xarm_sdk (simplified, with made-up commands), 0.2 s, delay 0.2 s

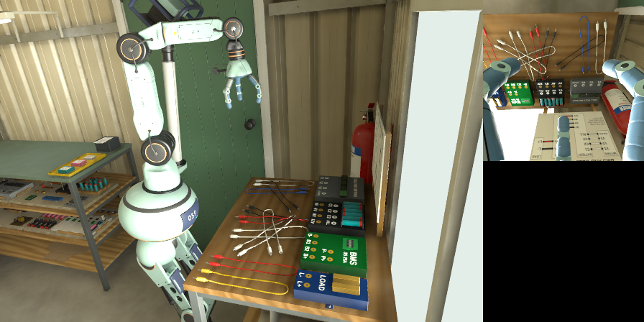R 314 110 452, 3 3 -100, 51 86 4, 107, tips 0 -64 147, 52 30 147, -52 30 147. Base. Camera 714 -1019 711, -33 86 -39, 94 32 -9
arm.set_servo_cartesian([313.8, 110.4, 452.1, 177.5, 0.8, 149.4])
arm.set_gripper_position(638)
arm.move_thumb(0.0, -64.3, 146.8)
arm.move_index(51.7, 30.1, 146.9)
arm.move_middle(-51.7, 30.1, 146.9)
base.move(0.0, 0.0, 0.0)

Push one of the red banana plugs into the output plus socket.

arm.set_servo_cartesian([314.5, 64.9, 412.1, 177.5, 0.1, 121.5])
arm.set_gripper_position(449)
arm.move_thumb(0.0, -51.6, 146.7)
arm.move_index(35.6, 20.4, 142.8)
arm.move_middle(-35.7, 20.4, 142.8)
base.move(-0.2, -0.1, 0.0)
